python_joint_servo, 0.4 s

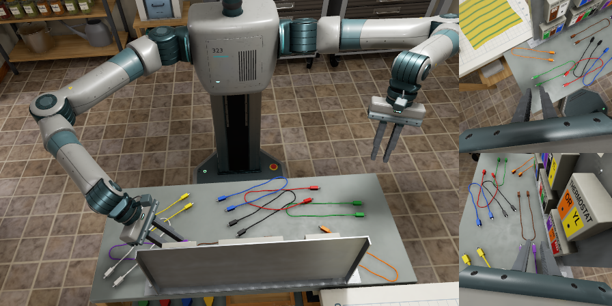R joints 90 50 -97 90 114 -55 -43, 690 -207 84, 14 56 -82, 97 -26 -1, 26. L joints 117 74 -99 121 97 -84 28, 527 390 227, 29 -11 -95, -34 -94 0, 22. Torso joints 687. Base. Camera 1130 -25 1002, -64 -1 -77, 4 100 -5
right.servo_j([1.566, 0.865, -1.685, 1.571, 1.982, -0.968, -0.754])
right.gripper.move(0.026)
left.servo_j([2.045, 1.290, -1.734, 2.120, 1.690, -1.474, 0.489])
left.gripper.move(0.022)
torso.move(0.687)
base.move(0.000, 0.000, 0.000)

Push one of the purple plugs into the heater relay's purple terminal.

right.servo_j([1.535, 0.846, -1.674, 1.529, 1.999, -0.988, -0.848])
left.servo_j([2.053, 1.290, -1.744, 2.121, 1.691, -1.470, 0.489])
